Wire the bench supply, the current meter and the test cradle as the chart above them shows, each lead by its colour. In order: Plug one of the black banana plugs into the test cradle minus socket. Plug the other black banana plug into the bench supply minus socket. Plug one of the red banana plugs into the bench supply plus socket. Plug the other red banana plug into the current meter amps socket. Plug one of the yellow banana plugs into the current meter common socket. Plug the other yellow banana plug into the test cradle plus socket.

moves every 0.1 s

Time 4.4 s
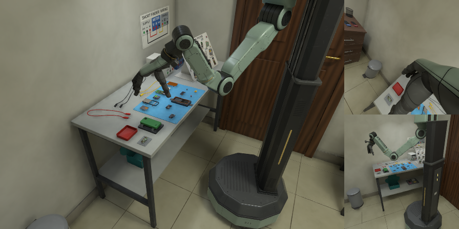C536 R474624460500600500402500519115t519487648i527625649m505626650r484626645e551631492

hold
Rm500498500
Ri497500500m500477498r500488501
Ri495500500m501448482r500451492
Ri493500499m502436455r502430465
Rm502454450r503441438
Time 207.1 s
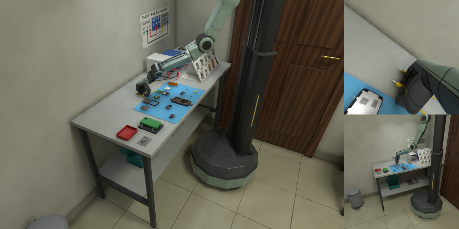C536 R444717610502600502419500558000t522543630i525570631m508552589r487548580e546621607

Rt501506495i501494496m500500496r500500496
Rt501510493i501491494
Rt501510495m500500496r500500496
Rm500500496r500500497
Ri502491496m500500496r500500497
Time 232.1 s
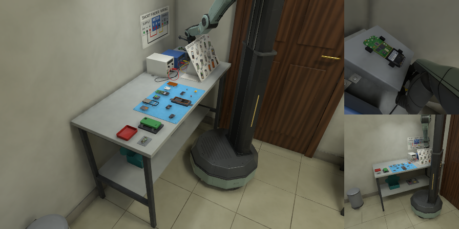C536 R537709759486596476554528579000t522544628i525566631m508554576r486551567e562606676

hold
Rt504516492i504481487
R499500500t501506498i501493496
Rt500499500i501500500
Ri500501500
hold
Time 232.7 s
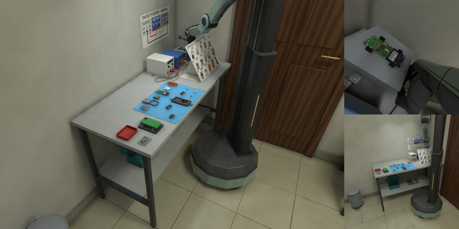C536 R537709759486596476554528579001t522542629i525568632m508554576r486551567e562606676

Rt500500499i499500499
R501500500t500497499i500502499
R501498500t500492501i499509499m500499504r500499503
R501496500t501489500i499512499m500500507r500497507
R501492502t500494501i499508500m500500507r500497508
R502489502t500499500m500500507r500498507
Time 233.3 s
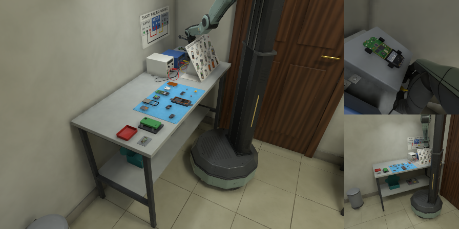C536 R538707759486596476554528579016t522532628i523579630m508554582r486549574e563607675

R503485502t500502500i500499500m500499506r500500505
R504481500m500499505
R503475499r500500502
R502472495
R500469491501500501500r500500501
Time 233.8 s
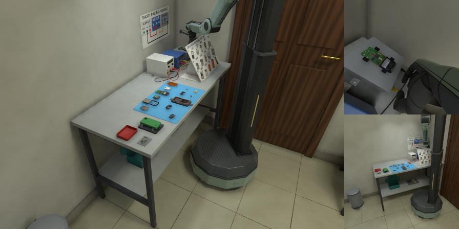C536 R539695759486596476554528579013t522534628i523579630m508553589r486548579e566613668

R499469487502499501500
R496471482503499502500
R493473479504498503500
R491474476506498503500
R490474472507498504500
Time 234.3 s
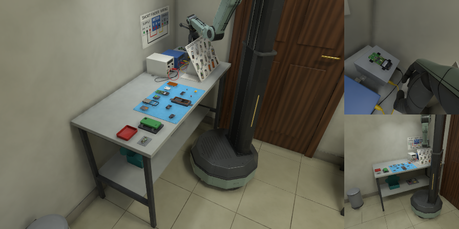C536 R537680751483597483551524582013t522534628i523579630m508553589r486548580e571622653

R488474469508497505500
R487472467510496506500
R486472466510496506500
R487475469508496506500
R490479475507497506500
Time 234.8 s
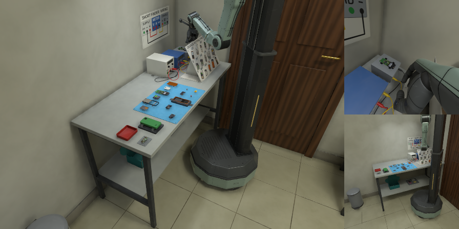C536 R530665734474597499545513589013t522534628i523579630m508553589r486548580e578629632

R493485482505498504500
R495491489503498503500
R497496495
hold
hold
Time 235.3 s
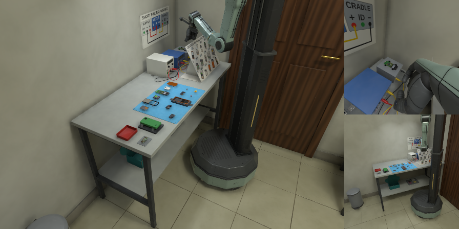C536 R527659727468595505541509591013t522534628i523579630m508553589r486548580e581630626

hold
hold
hold
hold
hold
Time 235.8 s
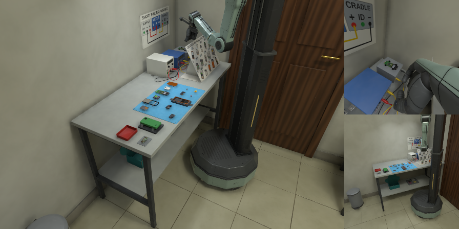C536 R527659727468595505541509591013t522534628i523579630m508553589r486548580e581630626

hold
hold
hold
hold
hold
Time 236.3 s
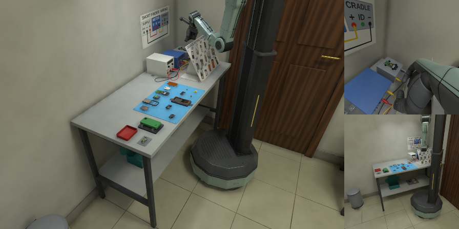C536 R527659727468595505541509591013t522534628i523579630m508553589r486548580e581630626

done
